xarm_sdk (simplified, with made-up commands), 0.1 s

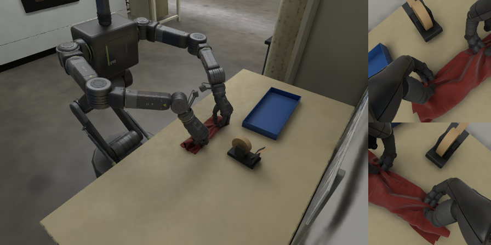R 656 -61 825, -21 15 -97, 97 13 -19, 5, tips 16 40 121, 23 60 124, 6 61 123, -10 41 57, -22 42 51. L 660 84 828, -19 -15 -97, -98 14 16, 3, tips 17 -42 121, 23 -59 123, 6 -61 122, -10 -40 59, -21 -40 53. Base. Camera 1105 -717 1592, -48 60 -64, 78 63 0
right.set_servo_cartesian([656.2, -60.9, 824.7, -169.0, -9.9, 95.8])
right.set_gripper_position(46)
right.move_thumb(16.4, 40.0, 121.2)
right.move_index(22.9, 59.8, 123.8)
right.move_middle(6.0, 60.7, 122.9)
right.move_ring(-10.2, 41.5, 56.6)
right.move_little(-21.9, 41.6, 51.1)
left.set_servo_cartesian([660.2, 83.8, 828.0, 170.4, -10.1, -96.4])
left.set_gripper_position(26)
left.move_thumb(16.6, -42.1, 120.9)
left.move_index(23.0, -59.4, 123.3)
left.move_middle(6.0, -60.5, 121.5)
left.move_ring(-10.0, -40.1, 58.7)
left.move_little(-21.3, -40.1, 53.2)
base.move(0.0, 0.0, 0.0)

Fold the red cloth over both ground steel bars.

right.set_servo_cartesian([659.8, -60.6, 823.9, -170.8, -10.0, 96.1])
right.set_gripper_position(6)
right.move_thumb(15.9, 42.0, 121.3)
right.move_index(22.9, 58.3, 123.4)
right.move_middle(6.0, 59.4, 122.4)
right.move_ring(-10.0, 42.7, 55.8)
right.move_little(-21.6, 41.9, 50.8)
left.set_servo_cartesian([662.0, 83.7, 823.7, 171.2, -10.1, -96.5])
left.set_gripper_position(0)
left.move_thumb(16.6, -45.0, 119.9)
left.move_index(23.0, -58.1, 123.8)
left.move_middle(6.0, -60.5, 122.6)
left.move_ring(-10.0, -40.7, 57.6)
left.move_little(-21.2, -40.9, 51.8)
base.move(0.1, 0.2, 0.0)
